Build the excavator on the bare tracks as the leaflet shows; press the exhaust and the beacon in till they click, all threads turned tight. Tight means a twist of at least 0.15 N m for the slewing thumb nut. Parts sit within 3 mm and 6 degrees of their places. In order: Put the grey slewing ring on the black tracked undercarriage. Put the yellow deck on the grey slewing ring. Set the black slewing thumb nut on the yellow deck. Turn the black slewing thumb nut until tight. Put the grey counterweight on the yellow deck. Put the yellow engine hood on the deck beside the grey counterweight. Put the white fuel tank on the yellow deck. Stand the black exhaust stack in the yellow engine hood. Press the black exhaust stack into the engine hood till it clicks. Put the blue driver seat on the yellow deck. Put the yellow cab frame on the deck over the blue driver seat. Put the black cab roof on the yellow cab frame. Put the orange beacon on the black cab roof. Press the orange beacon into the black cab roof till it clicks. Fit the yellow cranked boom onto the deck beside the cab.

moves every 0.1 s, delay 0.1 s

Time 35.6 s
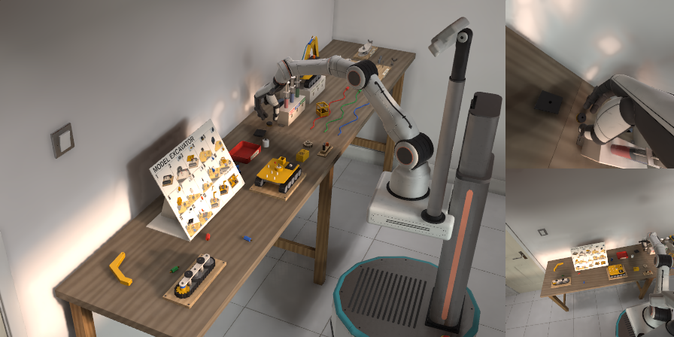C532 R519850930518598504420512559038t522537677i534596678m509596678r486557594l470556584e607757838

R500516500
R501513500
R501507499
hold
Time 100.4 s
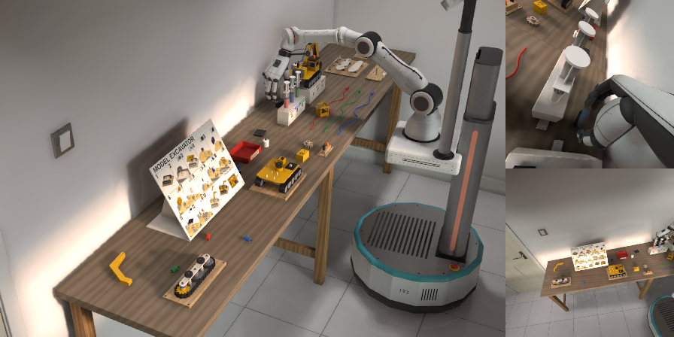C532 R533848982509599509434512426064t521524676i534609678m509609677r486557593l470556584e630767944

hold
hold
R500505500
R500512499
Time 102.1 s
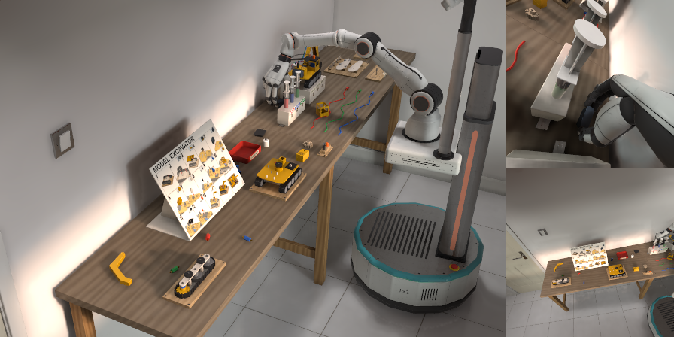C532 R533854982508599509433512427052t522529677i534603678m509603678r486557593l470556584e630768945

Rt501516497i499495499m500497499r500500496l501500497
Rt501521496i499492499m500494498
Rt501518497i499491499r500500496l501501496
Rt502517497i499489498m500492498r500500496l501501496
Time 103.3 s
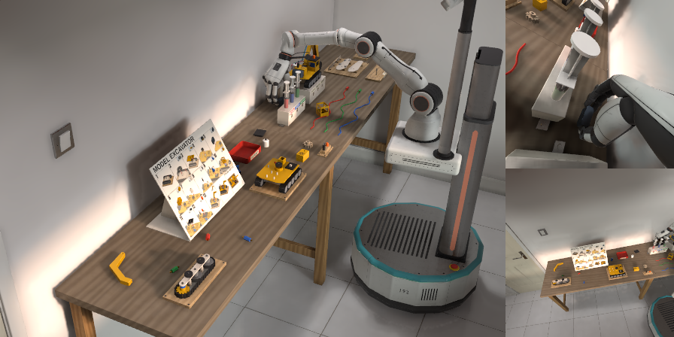C532 R533850982508599509433512427049t521532676i534603678m509601677r486558581l469559574e630767944

R509454496
R510452495
R510451495
R510451495
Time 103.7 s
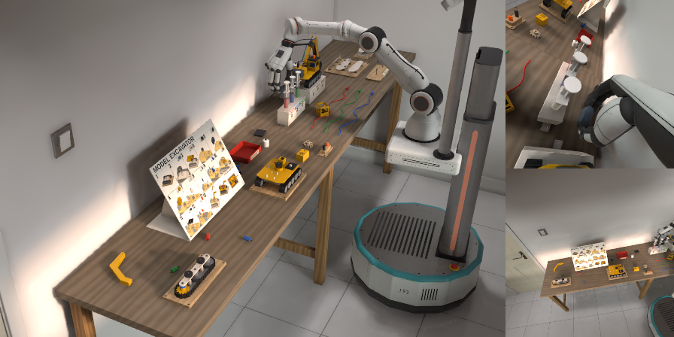C532 R537832980508599509433512426049t521532676i534603678m509601677r486560579l469560572e634760941

R510452495
R510452495
R510454495
R510455495
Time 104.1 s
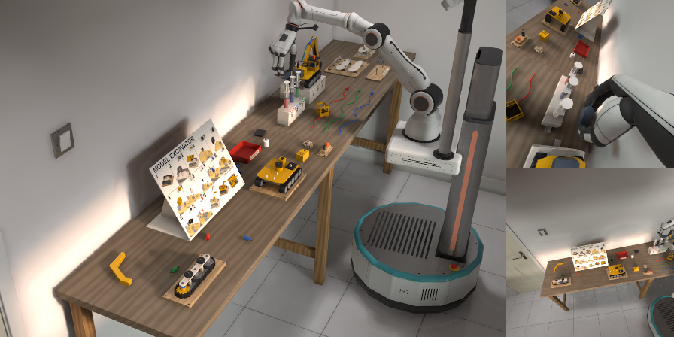C532 R540811978507599509433512426049t522532676i534603678m509601677r486560579l469560572e638755940

R509462495
R508472496
R505486497
hold
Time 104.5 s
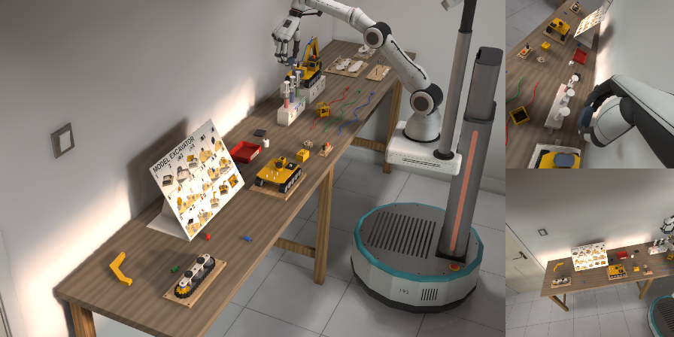C532 R544796976507599509433512426049t522532676i534603678m509601677r486560579l469560572e638754939

hold
hold
hold
B499505500
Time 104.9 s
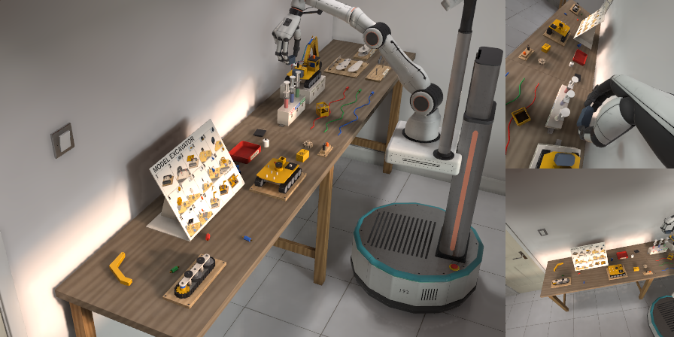C532 R544794976508599509433512426049t522532676i534603678m509601677r486560579l469560572e638755939

B498515500
B497526500
B496536500
B494546500
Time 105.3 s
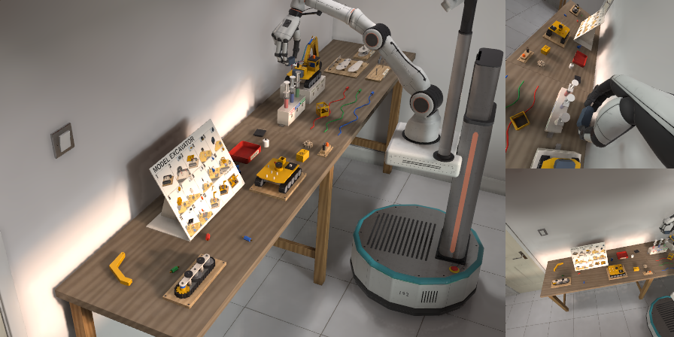C532 R543794971508599508433512426049t522532676i534603678m509601677r486560579l469560572e636755934

B493553500
B493559500
B493562500
B492565500
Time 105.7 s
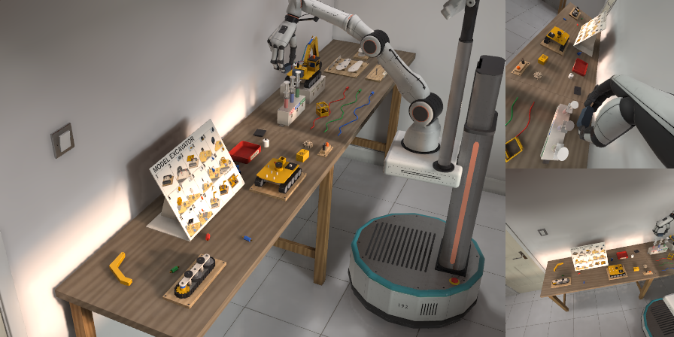C532 R537794948508599509433512426049t522532676i534603678m509601677r486560579l469560572e631755912

B492566500
B492564500
B493561500
B493556500
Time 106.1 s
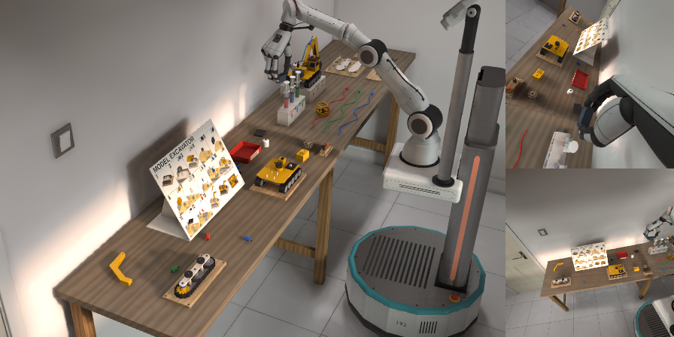C532 R530794920508599509433512426049t522532676i534603678m509601677r486560579l469560572e623755884

B494550500
B495541500
B496534500
B497523500
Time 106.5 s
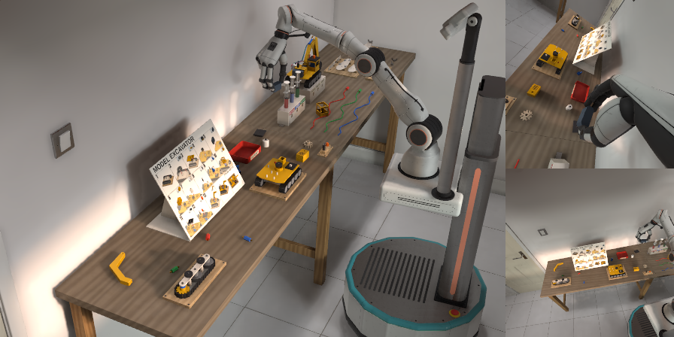C532 R524794898508599509433512426049t522532676i534603678m509601677r486560579l469560572e618755862

B498512500
hold
hold
hold
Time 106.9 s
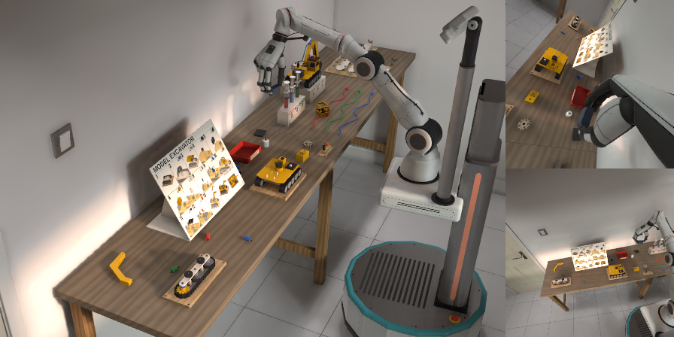C532 R522794892508599509434513426049t522532676i534603678m509601677r486560579l469560572e616755856

hold
hold
hold
hold
R500502489500503500500
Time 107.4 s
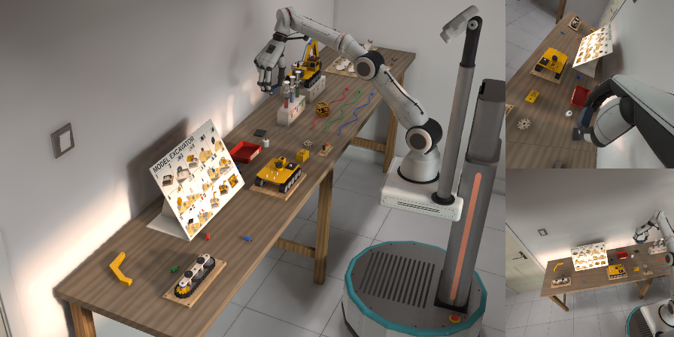C532 R523794893508599509433512426049t522532676i534603678m509601677r486560579l469560572e616755856

R500506477500506500500
R500508466500509501500
R499509461501511501500
R498511455501514501500
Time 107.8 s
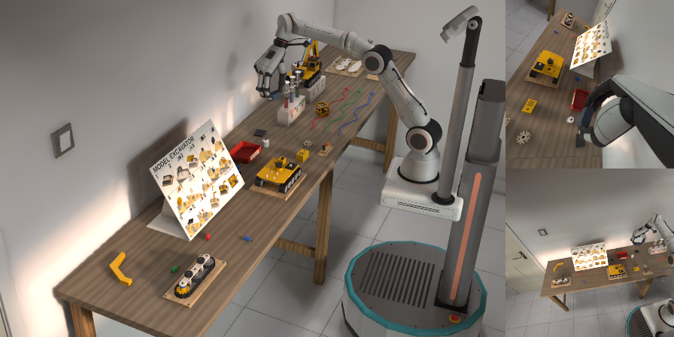C532 R522798882510599508426512434049t522532676i534603678m509601677r486560579l469560572e622746849

R498513449500517501500
R498513448500518501500
R498512449500519502500
R498512449500519502500
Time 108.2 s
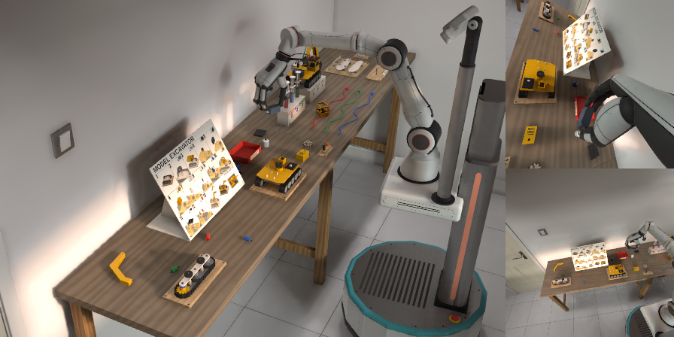C532 R521804861512599505412513455049t522532676i534603678m509601677r486560579l469560572e633735835

R498512451500519502500
R498512452500519501500
R498512452500519501500
R498512454501518501500
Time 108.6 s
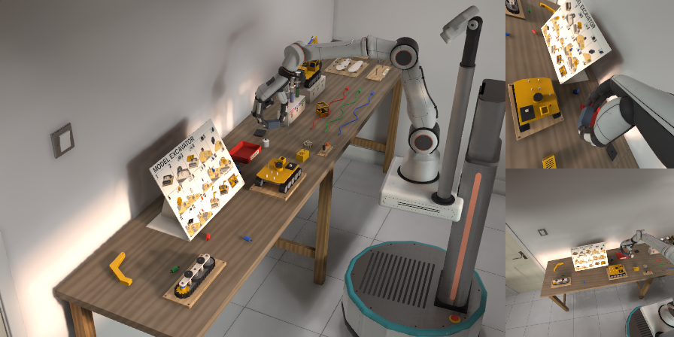C532 R519810840513599502402513482049t522532676i534603678m509601677r486560579l469560572e642730825

R498512452500519501500
R498512451500519501500
R499512451500519501500
R498513450500519501500
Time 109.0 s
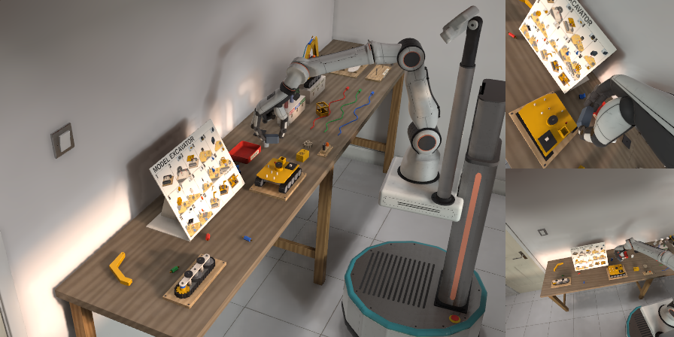C532 R518816819513599499401513511049t522532676i534603678m509601677r486560579l469560572e645728818

R498515448499519501500
R498517451499517501500
R498520455500515500500
R498523464500512500500t503517497i498489498r499501500
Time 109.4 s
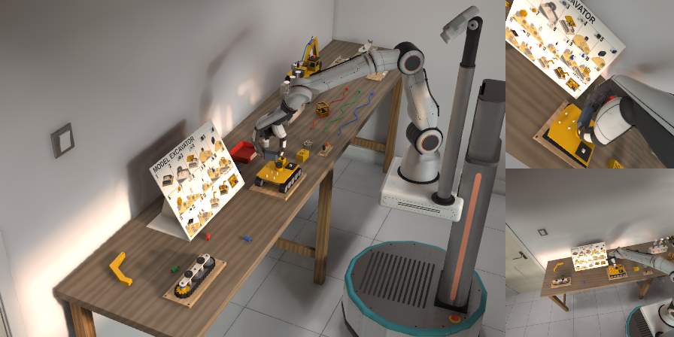C532 R517823797512599496408512537049t522532676i534603678m509601677r486560579l469560572e642730812

R499523479499508500500
R501516492499504500500
R501506498
R502500500
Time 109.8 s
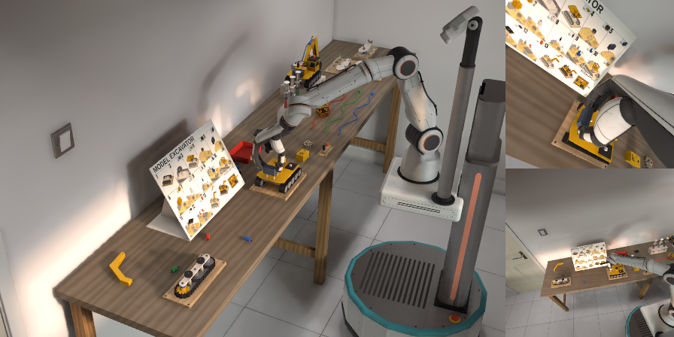C532 R516832788511599495413512547049t523532676i534603678m509601677r485561579l469560572e636732807

R502499501499500500500
hold
hold
R501499501
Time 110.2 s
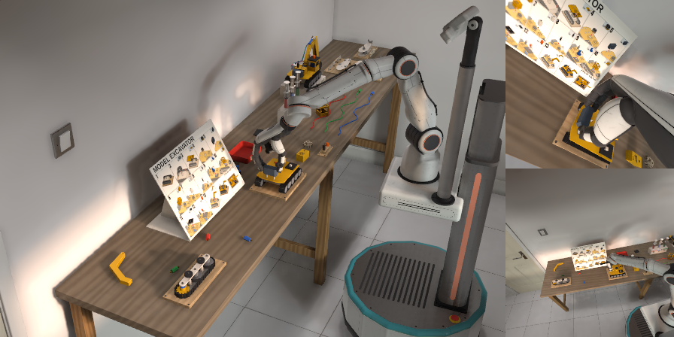C532 R516832788512599494413513547049t523532676i534603678m509601677r485561579l469560572e636732807

R502500502499501501500
R502504503
R501507502
R501509501t501517497
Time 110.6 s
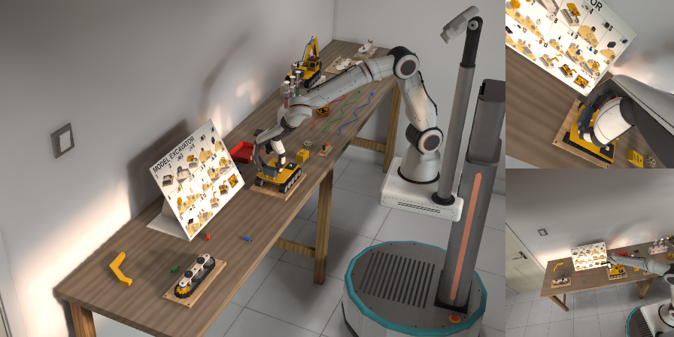C532 R516833789511599493413513548049t523532676i534603678m509601677r485561579l469560572e636732808

R501510500
R501507500
hold
R502499501
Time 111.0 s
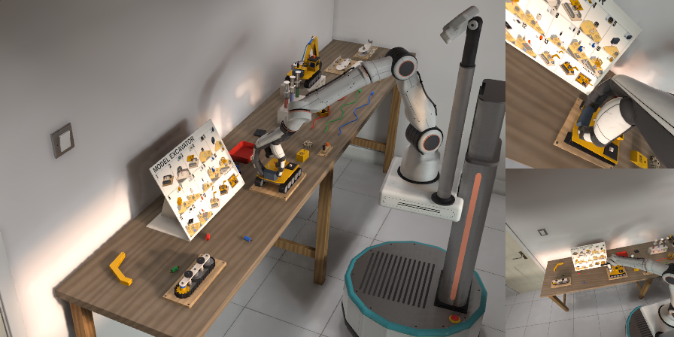C532 R516837789511599493413513548049t522532677i534603678m509601677r485561579l469560572e635733807

hold
Rt500516497
Rt500508499i499495499m500497499
Rt500499500i500501500m500501500
hold
Rt500499500i500502500m500502500
Rt500498500i500502500m500502500
Rt500497500i500503500m500504500
Rt500494500i500505500m500506500r500497504l500499502
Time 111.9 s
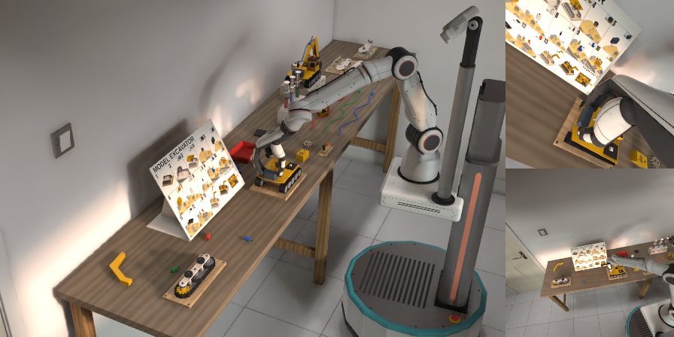C532 R516837789511599493413513548054t522530677i534606678m509603678r485561579l469560572e635733807

Rt499495500i500503500r500497509l501497507
Ri500501500r500497509l501498505
Ri500499500r500499504l501498507
Rr500500503l501499506
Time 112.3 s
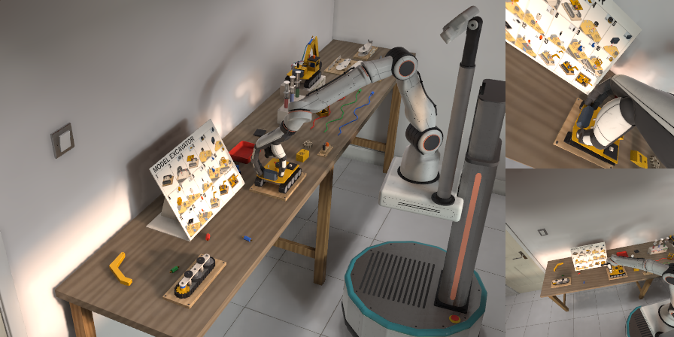C532 R516837789511599493413513548064t522524677i534610678m509609678r486557587l469557578e635733807

Rr500500503
R501492501
R501482501r500500503l500499502
R505477509500504500500r500500503
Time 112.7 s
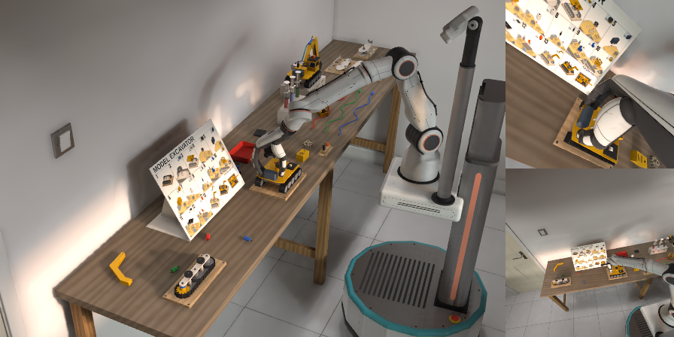C532 R516836789511599493413513548064t521524677i534609678m509609678r486557591l470556583e636733808

R513481521500509500500
R518488529500514501500
R519496531501517501500
R518502530501519501500
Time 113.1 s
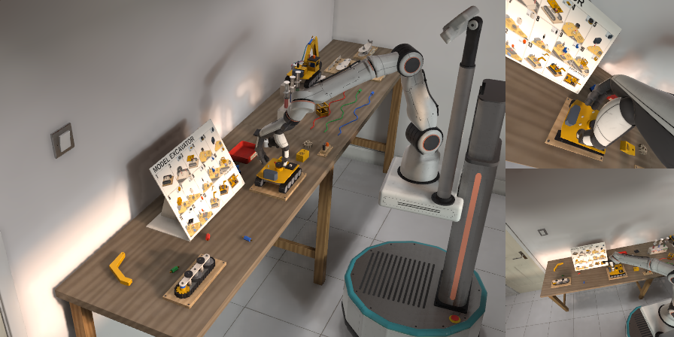C532 R520829796509599492419512558064t521524677i534609678m509609678r486557594l469555585e642730810

R517504528502519501500
R516504527502519500500
R516505527502519500500
R515505525502518500500
